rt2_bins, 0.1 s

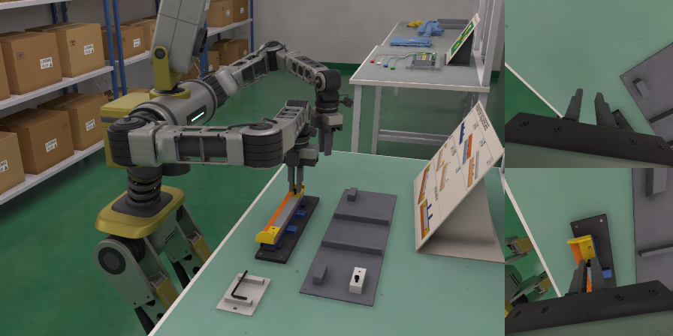R 351 83 68, -1 0 -100, 100 -2 -1, 9. L 389 294 104, 0 0 -100, 64 -77 0, 23. Base. Camera 652 -1183 650, -29 88 -38, 95 31 -1

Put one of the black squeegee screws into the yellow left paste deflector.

0 128 128 127 128 128 128 254 128 128 128 128 128 128 201 128 128 128
